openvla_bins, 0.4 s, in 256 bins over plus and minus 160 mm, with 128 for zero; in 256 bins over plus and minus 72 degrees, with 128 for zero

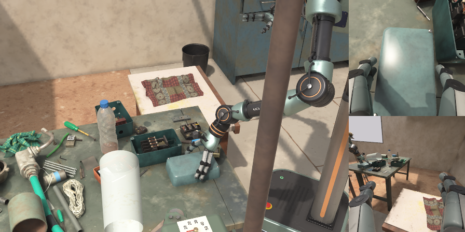R 413 -476 2142, -86 35 -37, -51 -59 62, 126, tips 0 -75 146, 12 74 147, -12 74 147. L 73 178 1551, -51 78 37, -28 -55 78, 123, tips 0 69 146, 12 -69 147, -12 -72 147. Camera 1842, 0 -82 -58

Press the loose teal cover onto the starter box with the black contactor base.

128 128 128 128 128 128 255 128 128 128 128 128 128 128 128 128 127 103 110 128 128 128 215 128 124 128 128 132 128 128 131 128
